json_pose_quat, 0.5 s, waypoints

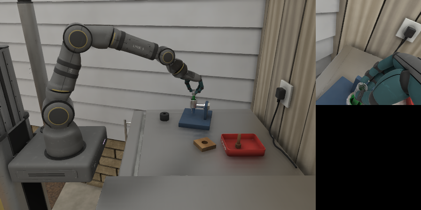R 559 205 146, 9 41 -91, 99 -16 3, 11, tips 13 29 104, 18 54 105, 4 51 105. Base. Camera 423 -787 501, -2 92 -39, 100 1 -1
{"arm": {"position": [0.559, 0.205, 0.146], "rotation": [0.128, -0.742, -0.636, -0.170], "gripper": 0.011, "thumb": [0.013, 0.029, 0.104], "index": [0.018, 0.054, 0.105], "middle": [0.004, 0.051, 0.105]}, "base": [0.000, 0.000, 0.000]}

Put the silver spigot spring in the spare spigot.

{"arm": {"position": [0.559, 0.205, 0.120], "rotation": [0.127, -0.742, -0.636, -0.170], "gripper": 0.000, "thumb": [0.014, 0.038, 0.101], "index": [0.017, 0.047, 0.103], "middle": [0.004, 0.048, 0.104]}, "base": [0.001, 0.000, 0.000]}
